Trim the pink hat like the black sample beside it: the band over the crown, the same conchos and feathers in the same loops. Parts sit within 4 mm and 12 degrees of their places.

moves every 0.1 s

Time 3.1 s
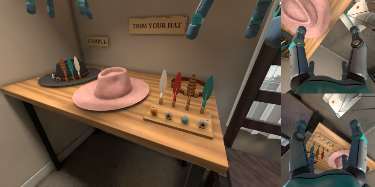C526 R533497288500600501416499554126t500427623i572500623m500572623r428500623e594455249 L451487343499600500584500446126t500573623i573500623m500427623r427500623e387445313 E533527

R500499499 L500499499
R500496499 L500496499
R499490499e499499501 L499490499e500497502
R499482499e498494502 L499482499e499492503
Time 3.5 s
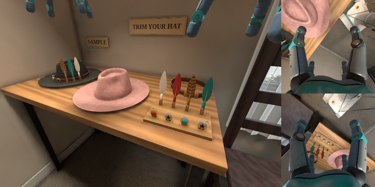C527 R533496288500600500416499554126t500427623i572500623m500572623r428500623e594457249 L451487343499600500584500446126t500573623i573500623m500427623r427500623e387447313 E533527

R499476499e498488501 L499477499e500487503
R500473499e498485501 L500473499e501487503
R500476500e498485501 L500475499e502488503
R500481500e498487501 L500480500e500488502
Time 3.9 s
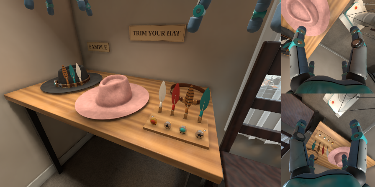C526 R533495288500600500416499554126t500427623i572500623m500572623r428500623e593459250 L451485343499600500584500446126t500573623i573500623m500427623r427500623e388450315 E533527

R499482499e499487500 L499482500e500487502
R499480499e499486500 L499481499e500486502
R499478499e499485500 L500479499e500486502
R500480499e499486500 L500479499e501487502
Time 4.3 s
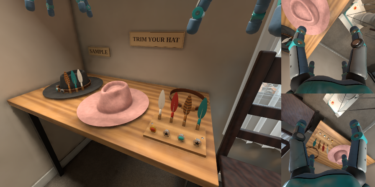C526 R533495288500600501416499554126t500427623i572500623m500572623r428500623e592462250 L451486343499600500584501446126t500573623i573500623m500427623r427500623e388453316 E533527

R500484499e499490501 L500483499e500490502
R500490500e499494501 L500490499e499493502
Re500498501 Le499497501
R499499499
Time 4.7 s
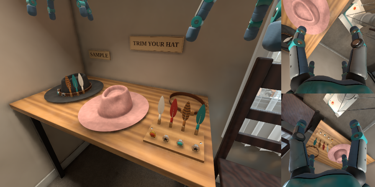C526 R533497288500600501416499554126t500427623i572500623m500572623r428500623e592464250 L452488343499600500584501446126t500573623i573500623m500427623r427500623e388455317 E533527

hold
hold
L499498499
B500500501
B500500506
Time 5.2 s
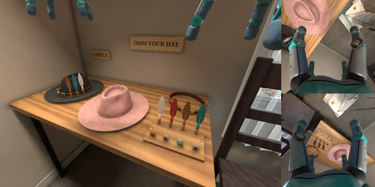C526 R533497288500600500416499554126t500427623i572500623m500572623r428500623e592464250 L451488343499600500584501446126t500573623i573500623m500427623r427500623e388455317 E533527

B500500513
B500500522
L498498498 B500501528
B500502534
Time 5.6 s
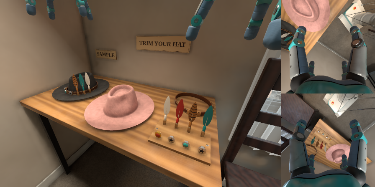C526 R533497288500600500416499554126t500427623i572500623m500572623r428500623e591464251 L451488343499600500584501446126t500573623i573500623m500427623r427500623e387455315 E533527

L499499500 B500503539
R500499501 B500504545
B500505550
L499499499 B500507555
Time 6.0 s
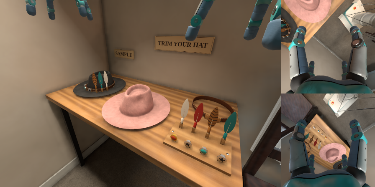C526 R533497288500600501416499554126t500427623i572500623m500572623r428500623e592464250 L451488343499600500584501446126t500573623i573500623m500427623r427500623e388455317 E533527

R499499500 B500509559
B500511564
B500513568
L499498500 B501515571
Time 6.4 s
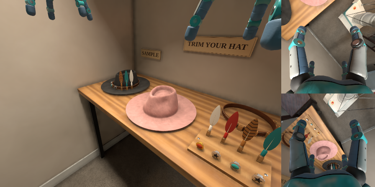C526 R533497288500600501416499554126t500427623i572500623m500572623r428500623e592464251 L451488343499600500584501446126t500573623i573500623m500427623r427500623e388455317 E533527

B501517573
B502520572
B502522577
B503524580
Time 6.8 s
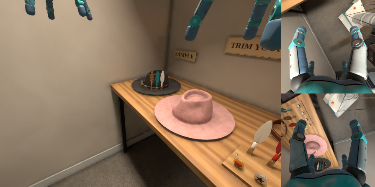C526 R533497288500600501416499554126t500427623i572500623m500572623r428500623e592464251 L451488343499600500584501446126t500573623i573500623m500427623r427500623e388455316 E533527

R499499500 B504527579
B505530575
B505532568
B505534566
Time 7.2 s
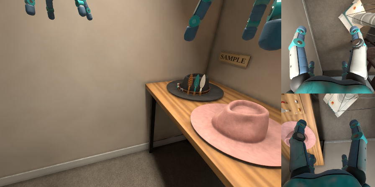C526 R533497288500600500416500554126t500427623i572500623m500572623r428500623e592464251 L451488343499600500584500446126t500573623i573500623m500427623r427500623e388455316 E533527

B505537563
B504539558
B503542556
L500499500 B503544554
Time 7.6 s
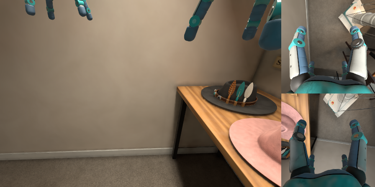C526 R533497288500600500416500554126t500427623i572500623m500572623r428500623e592464251 L451488343499600500584501446126t500573623i573500623m500427623r427500623e388455316 E533527

B503546550
B502549546
B501551542
B501553536
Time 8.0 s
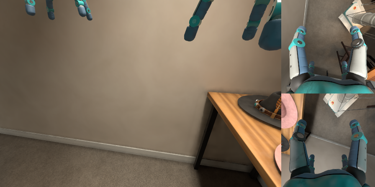C526 R533497288500600500416499554126t500427623i572500623m500572623r428500623e592464251 L451488343499600500584501446126t500573623i573500623m500427623r427500623e388455316 E533527

B501555530
L501499501 B500557526
B499558520
B499560513
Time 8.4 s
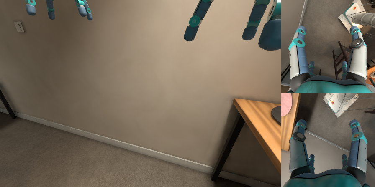C526 R533497288500600500416500554126t500427623i572500623m500572623r428500623e592464251 L451488343499600500584500446126t500573623i573500623m500427623r427500623e388455316 E533527

B498561509
B498562502
B497563502
R499498498 B497563496
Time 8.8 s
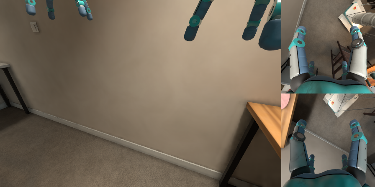C527 R533497288500600500416499554126t500427623i572500623m500572623r428500623e591464250 L451488343499600500584501446126t500573623i573500623m500427623r427500623e388455316 E533527

B498564492
B506564492
L500499500 B519564485
B530563480
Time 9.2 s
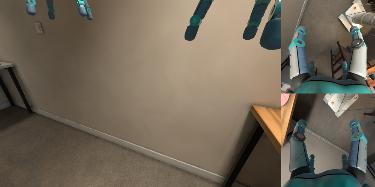C526 R533497288500600501416499554126t500427623i572500623m500572623r428500623e593464252 L451487343500600500584501446126t500573623i573500623m500427623r427500623e389455318 E533527

B540562478
B549561478
B554560478
R500499500 B557559478
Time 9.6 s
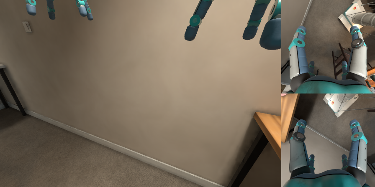C526 R533497288500600501416499554126t500427623i572500623m500572623r428500623e592464251 L451488343499600500584501446126t500573623i573500623m500427623r427500623e388455317 E533527

B558558477
R501499500 B555557477
B550556477
B542555477
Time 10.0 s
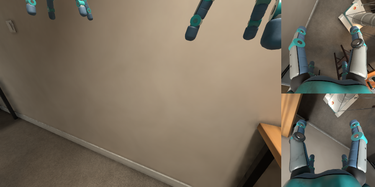C527 R533497288500600500416499554126t500427623i572500623m500572623r428500623e591464250 L451488344499600500584501446126t500573623i573500623m500427623r427500623e388455316 E533527

B532555477
B520555476
B508555476
B499555471
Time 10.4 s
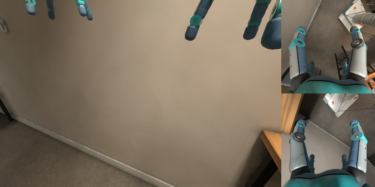C527 R533497288499600500416499554126t500427623i572500623m500572623r428500623e591464250 L451488343499600500584501446126t500573623i573500623m500427623r427500623e388455316 E533527

L499498497 B496554464
B494552479
B494550482
B494550462
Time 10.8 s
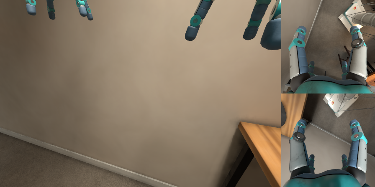C527 R533497288500600500416499554126t500427623i572500623m500572623r428500623e592464250 L451488344499600500584501446126t500573623i573500623m500427623r427500623e388455316 E533527

R500498497 B494548451
L504498499 B493546452
B493544448
L498500500 B494542444
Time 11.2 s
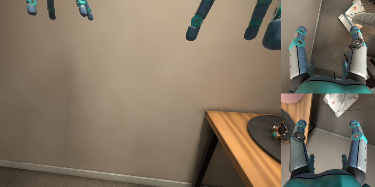C526 R533497288500600501416499554126t500427623i572500623m500572623r428500623e592464250 L451488343499600500584501446126t500573623i573500623m500427623r427500623e388455317 E533527

B494538445
L502499500 B495536438
B495534437
R500499500 B496532436
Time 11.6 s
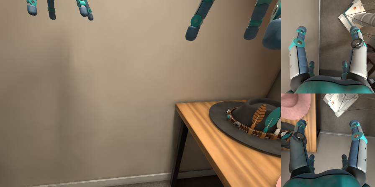C526 R533497288500600501416499554126t500427623i572500623m500572623r428500623e592464250 L452488343499600500584501446126t500573623i573500623m500427623r427500623e388456317 E533527

B496529440
B497527442
B498525447
B499523452
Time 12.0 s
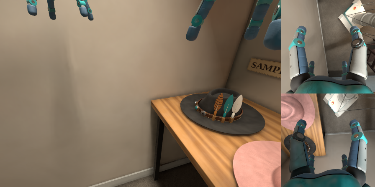C526 R533497288500600501416499554126t500427623i572500623m500572623r428500623e592464250 L452488343499600500584501446126t500573623i573500623m500427623r427500623e388456317 E533527

B499521457
B499519465
L500499499 B500518476
B501517487
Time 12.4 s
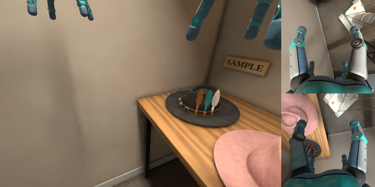C526 R533497288500600501416499554126t500427623i572500623m500572623r428500623e592464250 L452488343499600500584501446126t500573623i573500623m500427623r427500623e388456317 E533527

hold
L498498497
hold
hold
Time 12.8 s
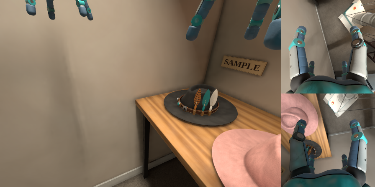C526 R533497288500600501416499554126t500427623i572500623m500572623r428500623e592464250 L451488343499600500584501446126t500573623i573500623m500427623r427500623e388455317 E533527

hold
B500500500 E498500
E486502
E462506
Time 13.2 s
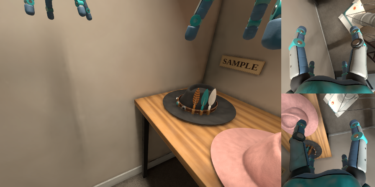C527 R533497288500600500415499553126t500427623i572500623m500572623r428500623e592464250 L451488343499600500584501446126t500573623i573500623m500427623r427500623e387455316 E532527

L499499499 E431512
R500499501 L500499500 E400517
E374521
L499498498 E355524
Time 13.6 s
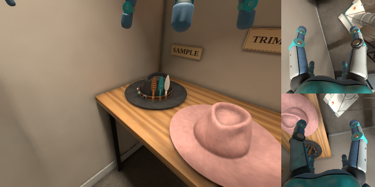C530 R507496297499600500402499517126t500427623i572500623m500572623r428500623e576462284 L411486316499600499598501482126t500573623i573500623m500427623r427500623e362454267 E510531

E346525
E346525
E355524
E373521
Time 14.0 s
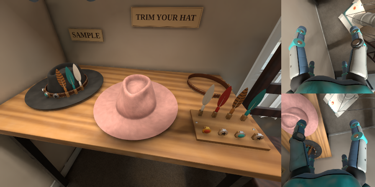C536 R463493287499600500412499453126t500427623i572500623m500572623r428500623e525460320 L375484243500600499588501547126t500573623i573500623m500427623r427500623e367451174 E472537

E399516
E432511
hold
hold
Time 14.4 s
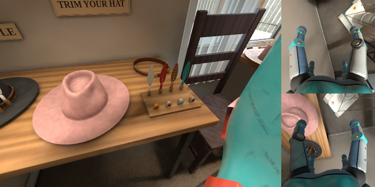C540 R445492271499600500434499425126t500427623i572500623m500572623r428500623e491459323 L378482198500600499566501575126t500573623i573500623m500427623r427500623e395450132 E451540

hold
hold
R501499500
L500499500
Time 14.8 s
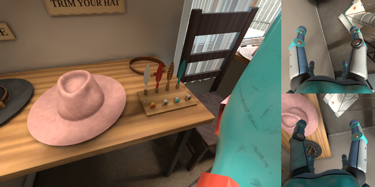C540 R444492270499600500436499424126t500427623i572500623m500572623r428500623e489459323 L379482196500600499565501576126t500573623i573500623m500427623r427500623e397450130 E450540

hold
R505500504500499500500t500507500i493500500m500493500r507500500e505497506 L501499500
R512504513500497500500t500512500i488500500m500488500r512500500e514490516
R520508524500496500500t500511500e525488527
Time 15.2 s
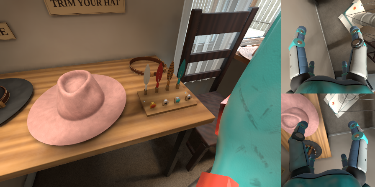C540 R446493273500600500437500422119t500433624i566500624m500566624r434500624e492457327 L379482196500600499565501576126t500573623i573500623m500427623r427500623e397450130 E450540

R528511534500494500500t500509499i490500499m500490499r510500499e533496533
R533514540500492500500t500506500i496500500m500496500r504500500e540506536
R536516544500492500500t500505500i496500500m500496500r504500500e544513534
R537515545500492500500t500499501i492500501m500492501r508500501
